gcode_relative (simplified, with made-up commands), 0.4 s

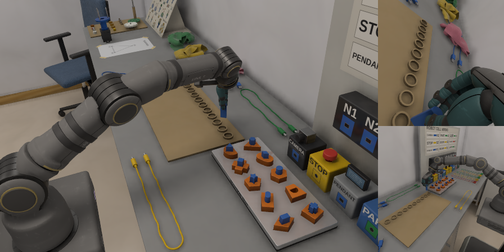R 620 203 113, 0 0 -100, 45 89 0, 7, tips 13 29 104, 20 48 105, 5 49 105. Base. Camera 250 -590 635, 25 79 -56, 93 -35 -7

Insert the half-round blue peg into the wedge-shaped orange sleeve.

G91 G1 X0.1 Y1.8 Z-0.4 A0.0 B0.0 C0.0 S0.0
M100 (base) 0.0 -13.5 0.0
